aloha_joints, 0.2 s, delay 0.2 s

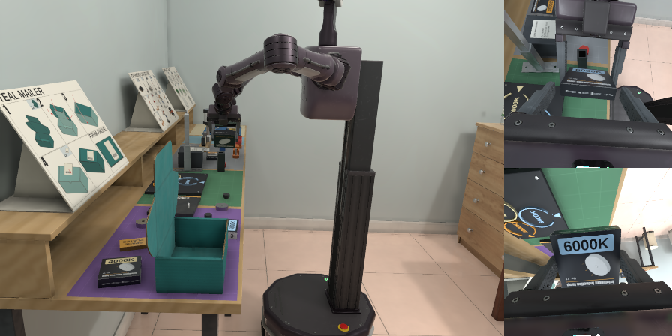R joints 98 48 -117 111 -24 18 -112, 449 -7 176, 0 74 -67, -100 0 0, 88. L joints 108 50 -117 115 -34 22 -108, 450 35 222, 0 -67 -74, -100 0 0, 99. Torso joints 810. Base. Camera 370 1581 504, -2 -96 -28, -100 1 3
[1.884, 0.876, -2.043, 2.002, -0.588, 0.379, -1.879, 0.90, 1.702, 0.832, -2.049, 1.942, -0.421, 0.319, -1.951, 0.80, 0.810, 0.000, 0.000, 0.000]

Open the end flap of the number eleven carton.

[1.860, 0.854, -2.044, 1.994, -0.572, 0.357, -1.879, 0.90, 1.702, 0.833, -2.049, 1.943, -0.421, 0.319, -1.951, 0.76, 0.810, 0.000, 0.000, 0.000]
